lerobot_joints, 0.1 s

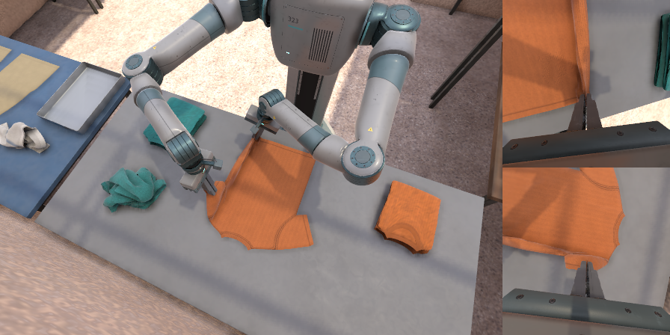R joints 80 35 -81 94 83 -83 -33, 663 -146 112, 8 17 -98, 100 1 8, 3. L joints 82 8 -103 126 67 -70 121, 361 -108 41, 0 -27 -96, -1 -96 27, 4. Torso joints 693. Base. Camera 863 145 979, -35 -21 -91, -39 92 -6
{"right_j1.pos": 80.3, "right_j2.pos": 34.8, "right_j3.pos": -81.1, "right_j4.pos": 94.2, "right_j5.pos": 83.3, "right_j6.pos": -83.4, "right_j7.pos": -32.6, "right_grip.pos": 2, "left_j1.pos": 81.7, "left_j2.pos": 8.0, "left_j3.pos": -103.1, "left_j4.pos": 125.5, "left_j5.pos": 66.9, "left_j6.pos": -70.0, "left_j7.pos": 120.8, "left_grip.pos": 3, "t1.pos": 693.3, "forward.pos": 0.0, "left.pos": 0.0, "turn_left.pos": 0.0}

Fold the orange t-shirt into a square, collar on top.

{"right_j1.pos": 82.9, "right_j2.pos": 29.5, "right_j3.pos": -83.7, "right_j4.pos": 93.9, "right_j5.pos": 80.7, "right_j6.pos": -86.7, "right_j7.pos": -27.4, "right_grip.pos": 0, "left_j1.pos": 81.2, "left_j2.pos": 10.9, "left_j3.pos": -103.2, "left_j4.pos": 127.9, "left_j5.pos": 64.3, "left_j6.pos": -67.8, "left_j7.pos": 120.9, "left_grip.pos": 0, "t1.pos": 693.5, "forward.pos": 0.1, "left.pos": 0.0, "turn_left.pos": 0.0}
